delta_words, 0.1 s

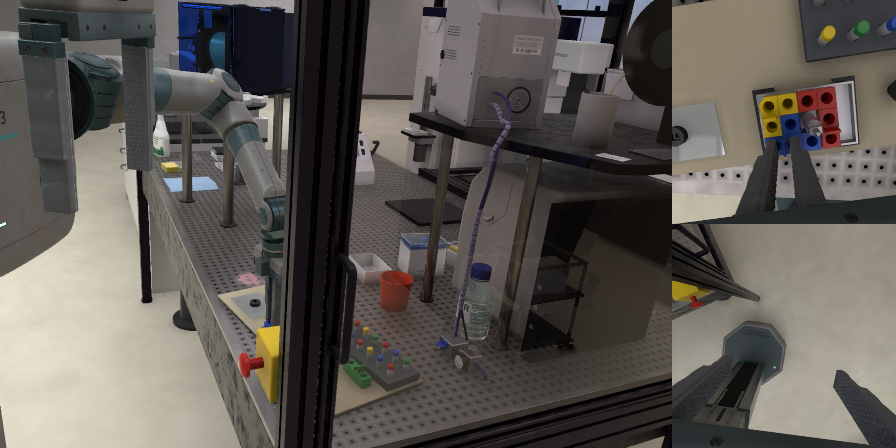R -196 151 506, 0 100 0, -14 0 -99, 128. L -97 681 1208, 0 100 0, 56 0 -83, 16. Base. Camera 1597, 2 34 94, 100 -7 0

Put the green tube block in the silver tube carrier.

R right 0 L right 6 up 53 near 4 tipaway 0 B500500500
